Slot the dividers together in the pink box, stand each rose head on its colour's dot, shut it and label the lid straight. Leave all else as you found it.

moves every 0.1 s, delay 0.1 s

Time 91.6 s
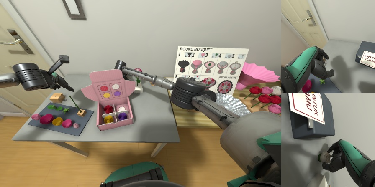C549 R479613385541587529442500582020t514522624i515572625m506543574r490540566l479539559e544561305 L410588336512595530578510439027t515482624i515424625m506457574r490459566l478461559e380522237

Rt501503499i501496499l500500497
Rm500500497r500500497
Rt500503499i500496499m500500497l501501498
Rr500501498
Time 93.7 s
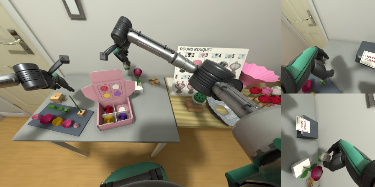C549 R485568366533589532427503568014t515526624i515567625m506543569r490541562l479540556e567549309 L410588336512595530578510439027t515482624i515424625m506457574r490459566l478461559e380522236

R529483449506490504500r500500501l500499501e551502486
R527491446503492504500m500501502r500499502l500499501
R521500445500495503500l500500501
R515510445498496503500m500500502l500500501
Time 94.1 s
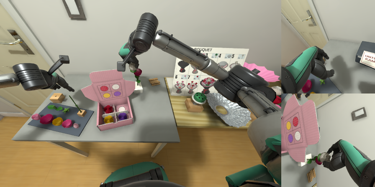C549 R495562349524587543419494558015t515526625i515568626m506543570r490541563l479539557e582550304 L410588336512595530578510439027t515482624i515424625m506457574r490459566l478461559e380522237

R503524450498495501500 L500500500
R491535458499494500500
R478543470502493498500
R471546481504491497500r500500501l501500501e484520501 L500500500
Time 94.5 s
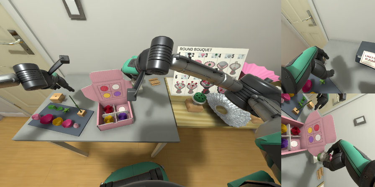C549 R497570329519588544415492552014t515526625i515568626m506543572r490540564l478539558e589555300 L410588336512595530578510439027t515482624i515424625m506457574r490459566l478461559e380522237

R467548490504490497500e480519502
R466547495503490497500
R470543499501491497500
R475536501498493497500
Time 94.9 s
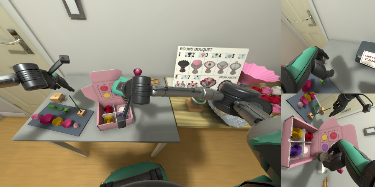C549 R482591324516584551408494539014t515526625i515568626m506543572r490540565l479539558e579564300 L411588336512595530578510439027t515482624i515424625m506457574r490459566l478461559e380522237

R485526502496496497500
R492515501495498498500
hold
R500501500
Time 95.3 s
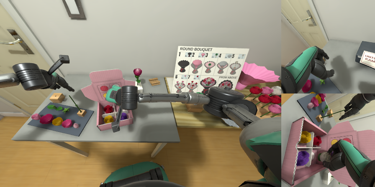C549 R476600324517586548406500534014t515526625i515568626m506543572r490540565l479539559e575567300 L411588336512595530578510439027t515482624i515424625m506457574r490459566l478461559e380522236

R501500500499500500500
hold
hold
R500506501
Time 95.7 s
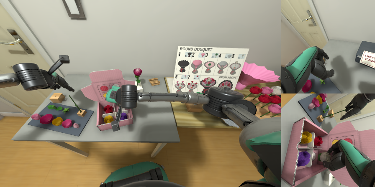C549 R476601324517587547406500534014t515526625i515568626m506543572r490540565l479539559e575567300 L410588336512595530578510439027t515482624i515424625m506457574r490459566l478461559e380522237

R501513501m500501501
R501518500
R501519500
R500517500
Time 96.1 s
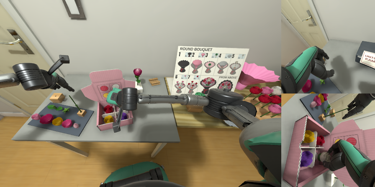C549 R477606325517587547406500534015t515526625i515568626m506544573r490540565l479539559e576569299 L410588336512595530578510439027t515482624i515424625m506457574r490459566l478461559e380522237

R500514500
R500510500e501500499
R500508500
hold
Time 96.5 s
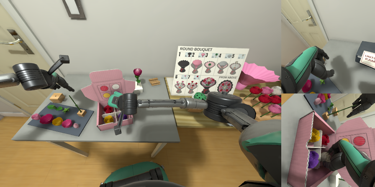C549 R477612325517587547406500534015t515526625i515568626m506544573r490540565l479539559e576570298 L410588336512595530578510439027t515482624i515424625m506457574r490459566l478461559e380522237

hold
R500500499
hold
Rt500501500
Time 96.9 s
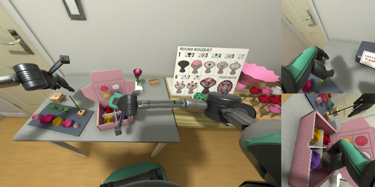C549 R477612325517587547406500534015t515526625i515568626m506544573r490540565l479539559e576570298 L410588336512595530578510439027t515482624i515424625m506457574r490459566l478461559e380522237

Rt500499500i500501500
Rt500495500i500505500m500500501r500500501l500500501
Rt500492500i500508500
Ri500507500
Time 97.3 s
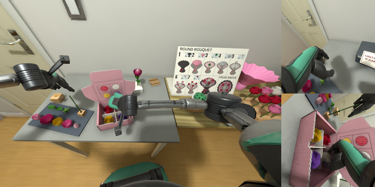C549 R477612325517587547406500534020t515522625i515571626m506544573r490540565l479539559e576570298 L410588336512595530578510439027t515482624i515424625m506457574r490459566l478461559e380522237

hold
hold
hold
Ri500499500
hold
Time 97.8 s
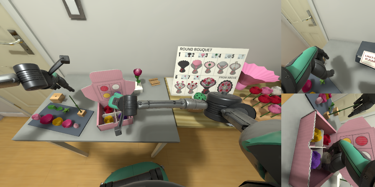C549 R477612325517587547406500534028t515517625i515577626m506544574r490540566l479539559e576570298 L410588336512595530578510439027t515482624i515424625m506457574r490459566l478461559e380522237

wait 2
R500498500
R500491500
R500483500
R500474498500501501500
R500469495499503502500
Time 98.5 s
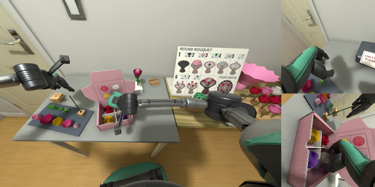C549 R477609325517587547406500534028t515517625i515576626m506544574r490540566l479539559e576569298 L410588336512595530578510439027t515482624i515424625m506457574r490459566l478461559e380522237

R505468492497507505500
R510469491494511509500
R516470490492514510500
R518470491492514511500
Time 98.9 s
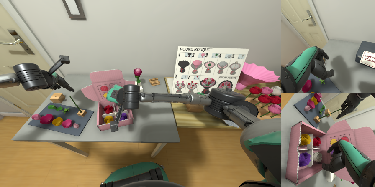C549 R479595321514591540411494545028t515517625i515576626m506544574r490540566l479539559e579567299 L410588336512595530578510439027t515482624i515424625m506457574r490459566l478461559e380522237

R520471493492514511500e517493496
R522472496491514511500
R523471501491514511500
R524472505491514511500
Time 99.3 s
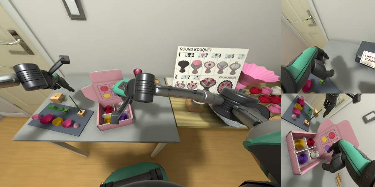C549 R487584318505596527423487562028t515517625i515576626m506544574r490540566l479539559e587565297 L410588336512595530578510439027t515482624i515424625m506457574r490459566l478461559e380522237

R525472512492514511500
R525473518493514511500
R526474525493514512500
R526475530493515512500
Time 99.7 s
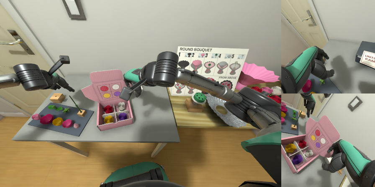C549 R496574322495598517437483576028t515517625i515576626m506544574r490540566l479539559e594562294 L410588336512595530578510439027t515482624i515424625m506457574r490459566l478461559e380522237

R525479536493515512500
R522483540493514512500
R519490543493514512500
R516495545493514511500
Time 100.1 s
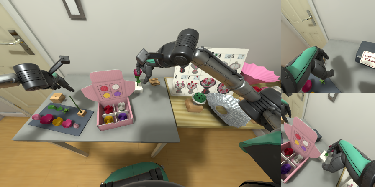C549 R506565338478597509459483590028t515517625i515576626m506544574r490540566l479539559e601558289 L410588336512595530578510439027t515482624i515424625m506457574r490459566l478461559e380522237

R512501545493514511500
R509504544493514512500e494504504
R506508542493515512500e492505504
R504509540494514512500
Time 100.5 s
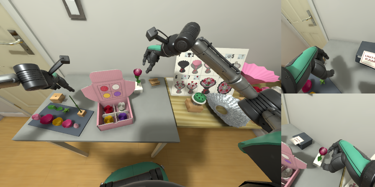C549 R510565354466594504477487597028t515517625i515576626m506544574r490540566l479539559e600560290 L410588336512595530578510439027t515482624i515424625m506457574r490459566l478461559e380522237

R503509536495513511500
R503509531495511509500
R502506524496509506500
R500503516498506504500
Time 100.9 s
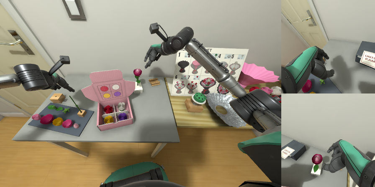C549 R511569370451587503498496600028t515517625i515576626m506544574r490540566l479539559e594563293 L410589336512595530578510439027t515482624i515424625m506457574r490459566l478461559e380522237

R500501508
hold
hold
R500500499500500500500
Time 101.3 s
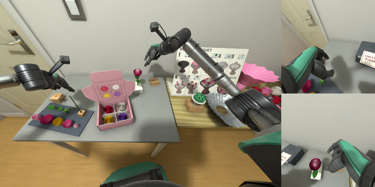C549 R511569373449586504502496600028t515517625i515576626m506544574r490540566l479539559e593563293 L410589336512595530578510439027t515482624i515424625m506457574r490459566l478461559e380522237

hold
B494504500
B483510501
B469517502
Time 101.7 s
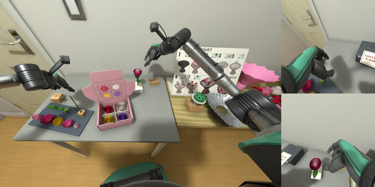C549 R511571373449586503502497600028t515517625i515576626m506544574r490540566l479539559e593563291 L410589335511595530578510439027t515482624i515424625m506457574r490459566l478461559e380521235

B460523504
B454526504
B453527504
B456525503
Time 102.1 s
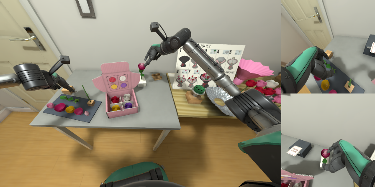C549 R511569373450586504502496600028t515517625i515576626m506544574r490540566l479539559e594564294 L410588336512594531578510439027t515482624i515424625m506457574r490459566l478461559e380522237

B464521503
B474515502
B486508501
hold
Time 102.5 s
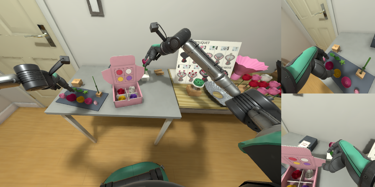C548 R511569374450586504502496600028t515517625i515576626m506544574r490540566l479539559e594564295 L411588336512594531578510439027t515482624i515424625m506457574r490459566l478461559e381522239

hold
hold
hold
hold
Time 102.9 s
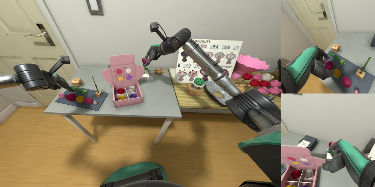C549 R511570373449586504502497600028t515517625i515576626m506544574r490540566l479539559e593563293 L410589336512595530578510439027t515482624i515424625m506457574r490459566l478461559e380522236

hold
hold
hold
hold
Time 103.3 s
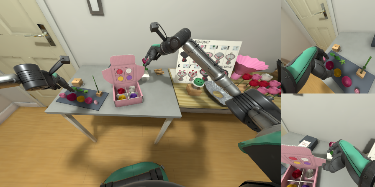C549 R511570373449586504502497600028t515517625i515576626m506544574r490540566l479539559e593563293 L410589336512595530578510439027t515482624i515424625m506457574r490459566l478461559e380522237

hold
R499492498t500505500i500495500 L508494503500502498500t500496500i500503500
R500487498500499500500t500506500i500494500 L517488509500504496500t500495500i500504500
R503492500i500493500 L527480515502508495500i500504500
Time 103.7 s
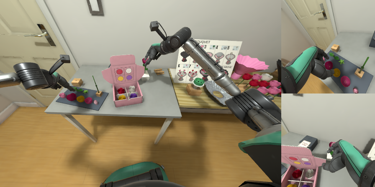C549 R511568373449586504502497600024t515519625i515573626m506544574r490540566l479539559e593563294 L413587337514594530578509437025t515481624i515425625m506457574r490459566l478461559e380522237

R505503502499500499500t500505500i500495500 L534474518504511494500t500496500i500504500
R503509501500501500500t500503499i500495499 L537471520504513494500t500497500i500504500e507488510
R499509500t500505499i500494499m500500498r500500498l500500498 L538470521503513493500t500497500i500504500
R498506500t500502500i500500499m500500501r499500500l500500501 L539472523503513493500t500499500i500502500
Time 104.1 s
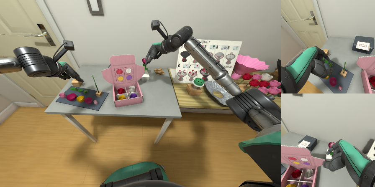C549 R512569373450586504502497600015t515525624i515567625m507544574r490540566l479539559e594563293 L426577344526592531568506426018t515476624i515430625m506457574r490459566l478461559e383518241

R498501500i500502500l500500501 L539475524503513493500t500497499i500504499m500500498r500500498l501500498
Rr500500501l500500501 L536484522503512494500t500501500i499500500m500500501r500501500l501500500e512494518
L532492519502511495500t500497500i500503500m500500499r500500499l500500499
L523500513502508496500t500498500i500502500m500500498r500500498l500500499
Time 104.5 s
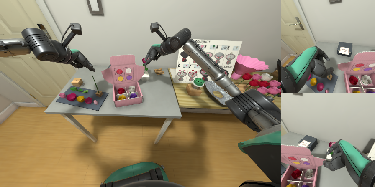C549 R512570373449586504502497600014t515527625i515567625m507544575r490540566l479539560e593564293 L442569354539588529554503416015t515474624i515432625m506457574r490460565l479461558e387515249

L514505508502505498500t500500501i500501500m500500501r500500501l500500501
L505505503501502499500t500501500
L502502501
hold
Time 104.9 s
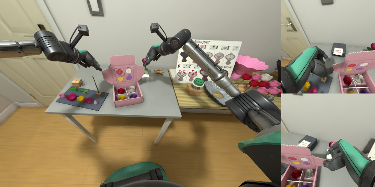C549 R512570373450586504502497600014t515526625i515567625m507544575r490540566l479539560e593564293 L448570357543586527549503413014t515474624i515433625m506457574r490460566l479461559e390516253

hold
R497507501t500501500i500499500 L502507502t500499500i500501500
R493515502500499500500t500505499i500497500m500500498r500500499l500500499 L505514505t500496499i500503499m500500499r500500499l500500499
R490520502t500501500i500499500m500500499r500500501l501500500 L508519507t500499500i500501500m500499500r501500500l501500500
R490518501 L508518507t500498500i500502500m500500499r500500499
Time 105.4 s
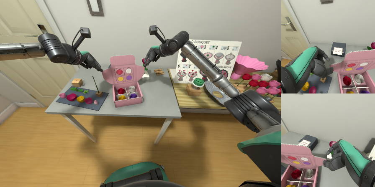C549 R510574374450586504501497600011t515529624i515566625m507544574r490540565l478539559e592566293 L449574358543586527549503413011t515472624i516435625m506457574r490460566l478461559e391518256

R490516500m500500501r500500501 L508516505t500498500i500502500m500500498r500500498l500500498
R492513500t500499500 L507513503m500500497r500500497e506503508
R495507500 L504507502t499502500i499498500m500500501r500500501l500500501
hold
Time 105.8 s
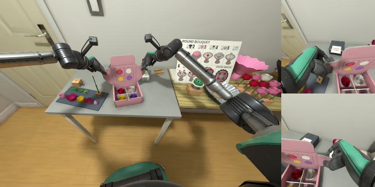C549 R506580374450586504501497600012t515528624i515566625m507544574r490540566l479539560e590568293 L452580360543586527549503413009t515470624i516436625m506457572r490460564l478461557e394520259

L500500500t500502501
hold
Rt500503500i500498500 Lt500498500i500502500
Rt500505500i500496500 Lt500494500i500504500
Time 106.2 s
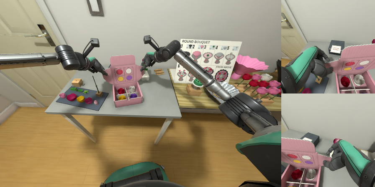C549 R506580374450586504501497600012t515528624i515566625m507544574r490540566l479539560e590568293 L452580360543586527549503413012t515473625i515434625m506457574r490460566l479461560e394520259

Rt500505500
Rt500505500i500496500 Li500504500
Rt500504500i500496500 Lt500496500i500504500
Rt500504500i500496500 Lt500496500i501504500
